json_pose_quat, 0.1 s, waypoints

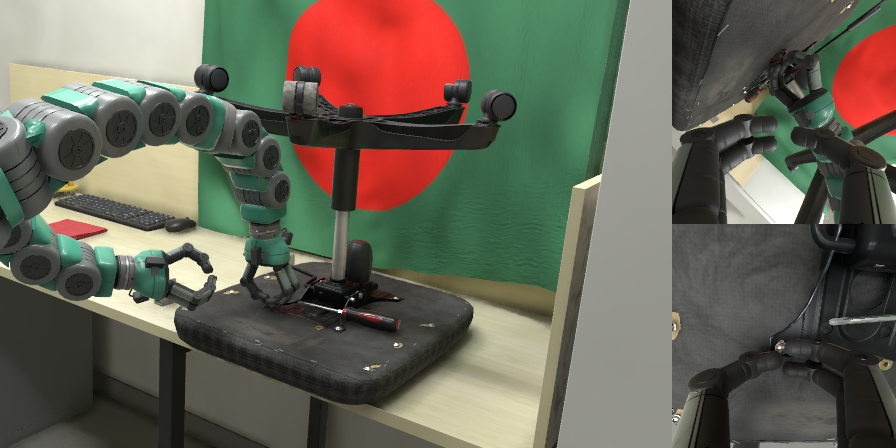R 804 -324 76, 12 -6 -99, -7 -100 5, 0, tips 0 -10 128, 12 9 131, -12 6 129. L 682 -267 157, 75 -65 -13, 57 53 63, 12, tips 0 15 129, 12 -14 130, -12 -14 130. Camera -406 -931 591, 90 36 -25, 39 -92 7
{"right": {"position": [0.804, -0.324, 0.076], "rotation": [0.029, 0.997, -0.032, 0.061], "gripper": 0.000, "thumb": [0.000, -0.010, 0.128], "index": [0.012, 0.009, 0.131], "middle": [-0.012, 0.006, 0.129]}, "left": {"position": [0.682, -0.267, 0.157], "rotation": [0.661, 0.482, 0.575, -0.011], "gripper": 0.012, "thumb": [0.000, 0.015, 0.129], "index": [0.012, -0.014, 0.130], "middle": [-0.012, -0.014, 0.130]}}

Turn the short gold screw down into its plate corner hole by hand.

{"right": {"position": [0.810, -0.319, 0.075], "rotation": [0.000, 0.868, -0.491, 0.070], "thumb": [0.000, -0.009, 0.127], "index": [0.012, 0.007, 0.129]}, "left": {"rotation": [0.658, 0.485, 0.576, -0.011], "index": [0.012, -0.013, 0.130]}}
